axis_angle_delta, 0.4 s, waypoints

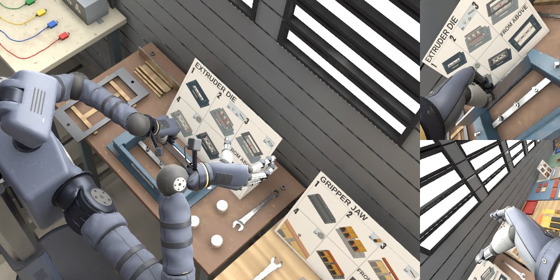R 430 -392 1479, 86 32 -39, 36 -93 3, 96, tips 15 -12 123, 21 106 124, 4 106 125, -13 107 122, -28 104 102. L 464 -26 978, 0 8 -100, -99 15 1, 0, tips 17 -39 124, 22 -55 127, 5 -52 125, -13 -47 122, -28 -49 109. Base. Camera -118 -780 2677, 36 34 -87, 76 -65 6

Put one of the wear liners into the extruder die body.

right position: -0.1 -0.1 0.0; rotation: 0.68 0.06 -0.73 0.2; thumb: 0.0 0.0 0.0; index: 0.0 0.0 0.0; middle: 0.0 0.0 0.0; ring: 0.0 0.0 0.0; little: 0.0 0.0 0.0
left position: 0.6 -0.1 -1.2; rotation: -0.20 -0.84 -0.51 5.2; gripper: 0.0; thumb: 0.1 -3.6 -2.0; index: -0.4 2.8 -1.4; middle: 0.0 0.6 -0.3; ring: 0.2 0.7 -0.4; little: 0.0 0.0 0.0
base: 0.0 0.0 0.0
